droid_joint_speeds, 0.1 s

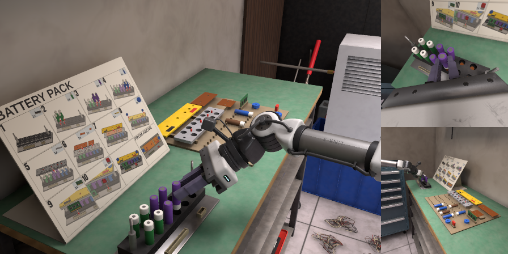R joints -93 89 100 116 147 55 -72, 757 334 84, 72 38 -58, 47 -88 -1, 17. Torso joints 621. Base. Camera 503 918 557, 33 -83 -45, -93 -37 0

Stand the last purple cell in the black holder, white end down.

[-0.02, -0.02, 0.02, 0.01, 0.03, -0.01, 0.00, 0.92, 0.000, 0.000, 0.000, 0.00]
